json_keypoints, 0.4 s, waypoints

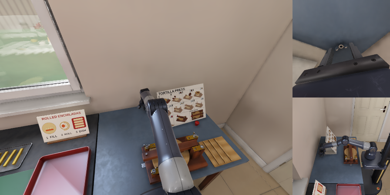R 761 -65 828, 16 -13 -98, 64 77 0, 53. Base. Camera 26 132 1566, 76 -20 -61, -25 -97 0
{"arm": {"points": [742.5, -50.1, 945.0, 737.9, -93.7, 827.5, 784.6, -37.1, 827.6]}, "base": [0.0, 0.0, 0.000]}

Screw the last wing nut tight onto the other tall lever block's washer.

{"arm": {"points": [742.5, -50.0, 935.2, 737.9, -93.2, 817.4, 784.6, -36.6, 817.7]}, "base": [0.4, 0.2, 0.000]}
